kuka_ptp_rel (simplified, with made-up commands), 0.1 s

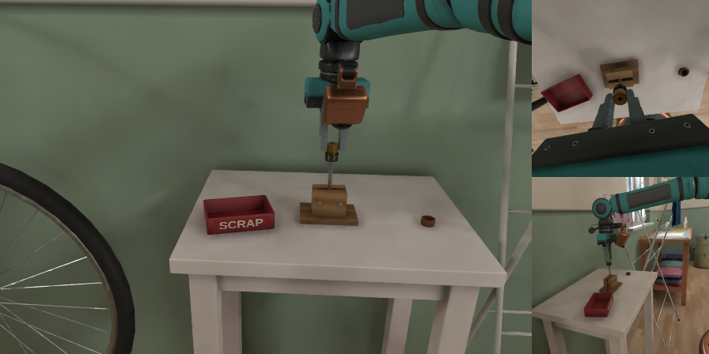R joints -38 10 89 0 81 -170, 612 425 956, 0 0 -100, 47 -88 0, 23. Camera -163 184 1214, 83 41 -38, 45 -90 1

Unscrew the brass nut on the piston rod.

GRIP(38.1)
